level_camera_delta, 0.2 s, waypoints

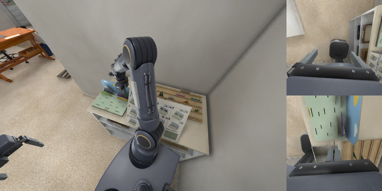R -152 579 496, 1 100 -1, 34 0 94, 2. L -460 436 35, 0 100 0, 53 0 85, 110. Base. Head -58 52. Camera 1589, 0 78 62, 100 0 0

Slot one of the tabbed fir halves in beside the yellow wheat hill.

R480538480500500500498 L500500500500500500500 B500500500
